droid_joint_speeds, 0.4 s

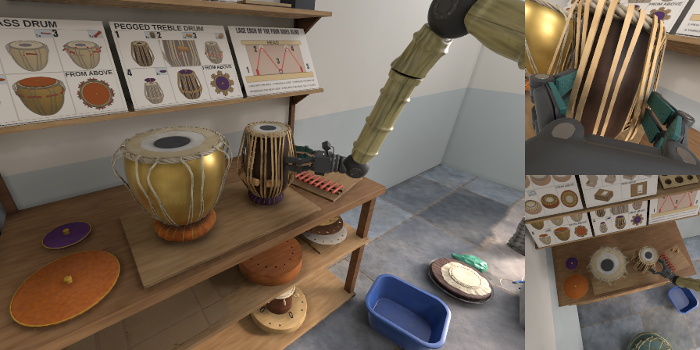R joints 116 16 -4 98 -45 76 10, 913 -280 193, 89 46 0, 46 -89 -1, 104. Torso joints 672. Base. Camera 347 424 581, 63 -62 -46, -70 -72 1

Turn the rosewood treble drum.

[-0.13, 0.04, -0.15, -0.46, -0.77, 0.13, 0.54, 0.24, 0.000, 0.000, 0.000, 0.000]
